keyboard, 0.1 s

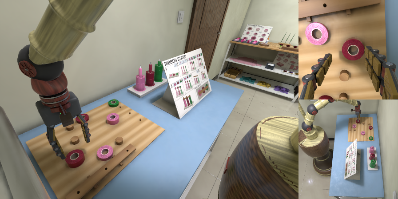R -230 397 311, 1 100 1, -74 1 -68, 70. Base. Camera 1262, 3 55 83, 100 -5 0

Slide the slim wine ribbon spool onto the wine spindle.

> a1 f1 s3
